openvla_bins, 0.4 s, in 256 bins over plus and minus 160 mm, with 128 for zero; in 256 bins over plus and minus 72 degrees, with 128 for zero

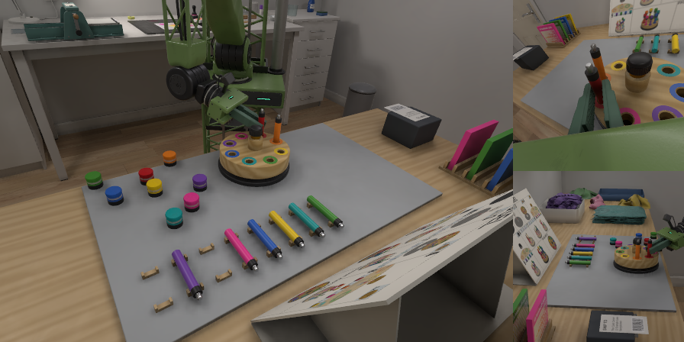R 20 -110 781, 83 54 -14, -44 49 -75, 14. Base. Camera 442, 6 -82 -57

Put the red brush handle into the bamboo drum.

128 128 128 128 128 128 64 128 128 128
